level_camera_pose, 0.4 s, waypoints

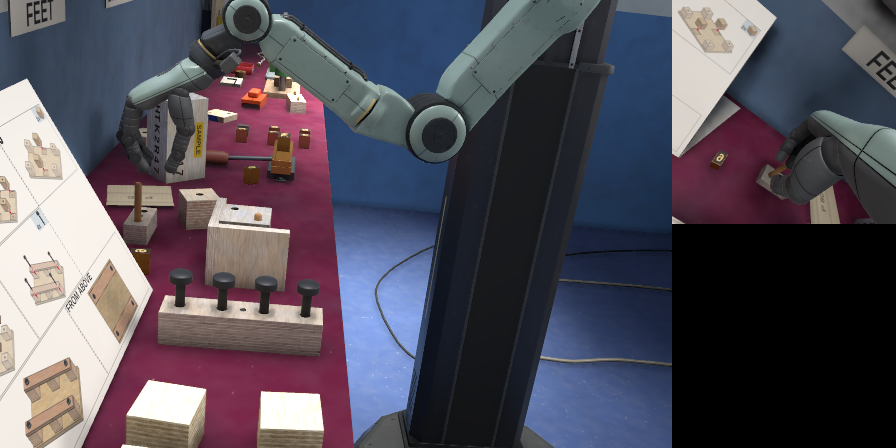R -241 334 1079, 1 100 0, -100 1 -4, 22, tips 19 36 149, 28 76 150, 5 77 150, -16 77 145. Base. Camera 478, 4 35 94, 99 -11 0
R440583520501600500400501496022t500500500i500500500m500500500r500500500 B500500500

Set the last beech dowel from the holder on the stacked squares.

R432591524500600500400500496022m500499500
